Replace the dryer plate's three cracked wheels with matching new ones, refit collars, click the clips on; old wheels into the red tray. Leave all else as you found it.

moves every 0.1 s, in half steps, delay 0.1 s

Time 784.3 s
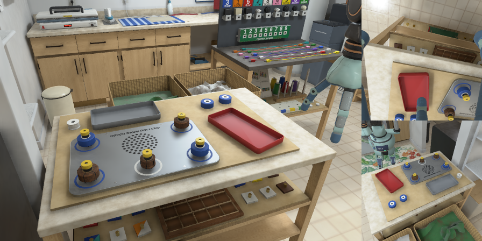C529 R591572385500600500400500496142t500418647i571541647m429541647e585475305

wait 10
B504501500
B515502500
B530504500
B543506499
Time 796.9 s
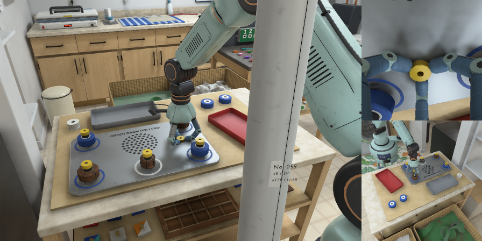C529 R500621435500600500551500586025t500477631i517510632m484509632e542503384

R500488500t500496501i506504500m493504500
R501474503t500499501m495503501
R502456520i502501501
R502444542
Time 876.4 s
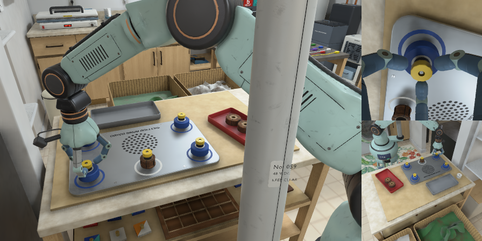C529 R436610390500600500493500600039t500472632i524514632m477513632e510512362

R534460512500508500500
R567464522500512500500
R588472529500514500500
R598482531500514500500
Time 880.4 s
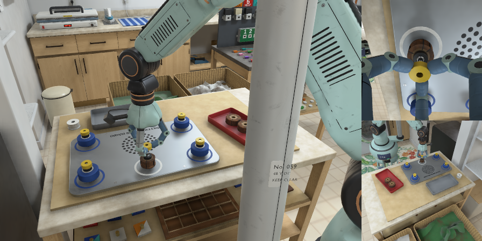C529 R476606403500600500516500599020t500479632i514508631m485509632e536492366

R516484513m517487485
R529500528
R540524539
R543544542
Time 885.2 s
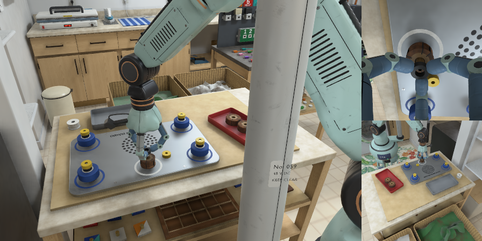C529 R475608403500600500515500599019t500480632i514508632m486508632e534494367

R443520517
R438546517
R452556515
R470552509
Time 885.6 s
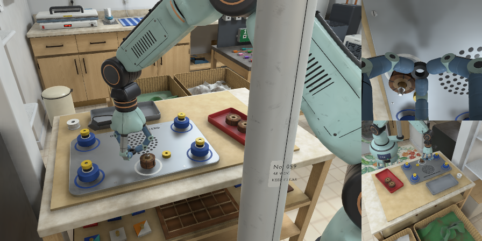C529 R463613406500600500515500599019t500480632i514508632m486508632e526501370

R486542503
R496530500
R500514500
R502504501
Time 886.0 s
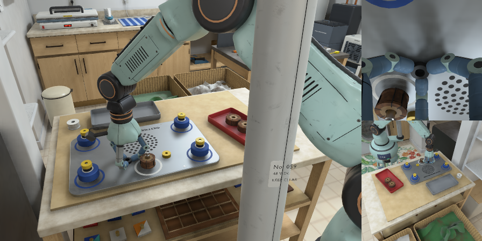C529 R460621407500600500515500599019t500480632i514508632m486508632e521508372

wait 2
Rt500503499i496498498m504497498
R500500500t500501499i499499499m502499499
Rt500499500i501501500m499501500
R500500500t500497500i503502500m497502500
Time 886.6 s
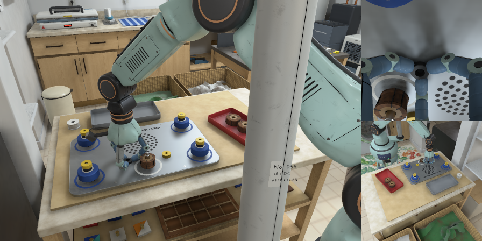C529 R460621407500600500515500599019t500480632i514508632m486508632e521508372

Rt500495500i504503500m496503500
R500498500t500487502i517510504m483509504
R500488500t500486507i516510507m484509507
R503474499i514508507m485508507
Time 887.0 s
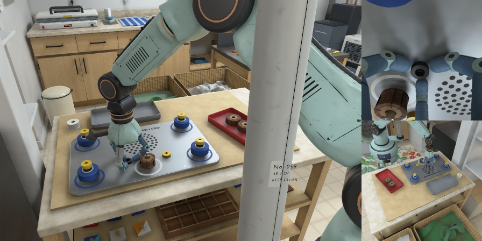C529 R460621407500600500515500599033t500473633i520511633m480512633e521508372

R512454498m493504504
R525438493i502501501m498501501
R545444487i499500500m501500500
R562460483
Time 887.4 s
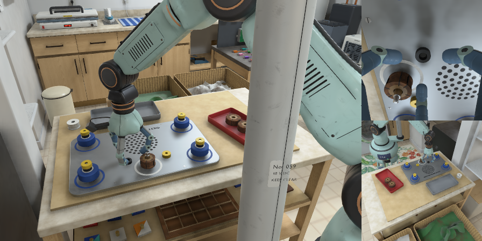C529 R463612407500600500515500599060t500463639i534519639m466519639e526502370

R559492484
R547520487
R523528492
R508520497
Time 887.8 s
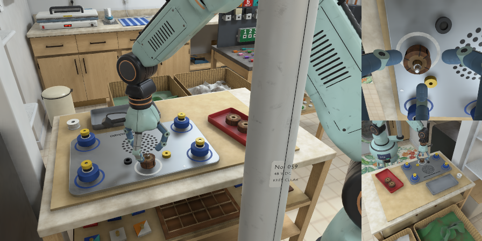C529 R475609403499600500515500599059t500463639i533519639m467519639e534494367

R500512500
R500504500
hold
hold
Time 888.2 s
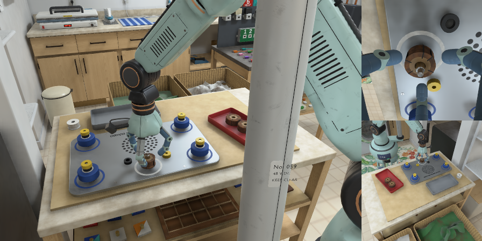C529 R476612403500600500515500599059t500463639i533519639m467519639e533495368

R500514500t500504496i496497494m504497494
R499526502t500504494
R499528502i496498495m504497495
R500520500t500501498i496498498m504498498
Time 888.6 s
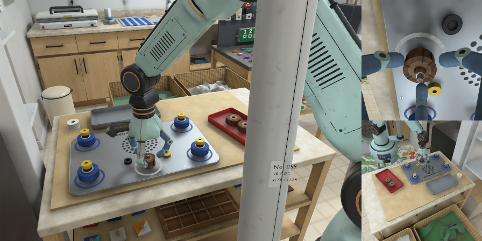C529 R476616403500600500515500599050t500467634i529516634m471516634e532496369

R501510498t500501499i496498499m504498499
Rt500502500i496497500
Rt500497504i495497500m505497500
Ri495497500
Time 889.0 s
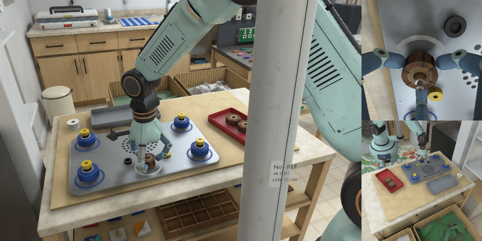C529 R476618403500600500515500599043t500468633i524514633m475514633e531497369

Ri499500500m505497500
Rt500505496i496498497m504498497
Rt500510494i492495495m508496495
Rt500511494i488493493m511494493
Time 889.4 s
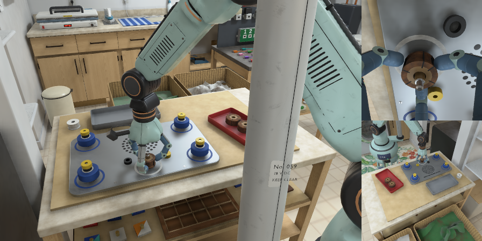C529 R476618403500600500515500599040t500468634i523513633m478513633e531497369

hold
R500496500
R500478500
R498458499i489494494
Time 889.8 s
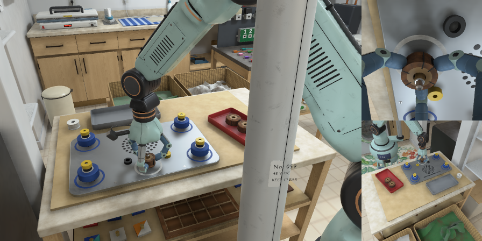C529 R476617403500600500515500599038t500470633i522513632m478512632e531497369

R498446499
R502440501500502500500
R518440508500510500500
R540440517498518499500
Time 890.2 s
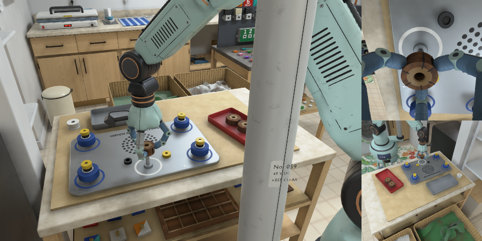C529 R476605403500600500516500599038t500470633i522513632m478512632e535493366

R568454529498522499500
R586470539500524500500
R593482542501524498500
R598490542501522498500
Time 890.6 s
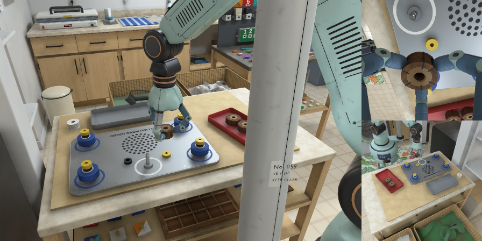C529 R492596410499600500533500594038t500470633i522513632m478512632e546486364

R598496542501522498500
R596500541501522498500
R597504543498522499500
R595508543498520499500
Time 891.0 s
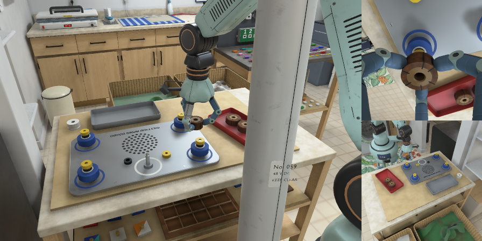C529 R514595419500600500548500588038t500470633i522513632m478512632e557483364

R597510543501520498500
R596512541501520498500
R594516540501520498500
R596520541501520498500t500506498m511495494
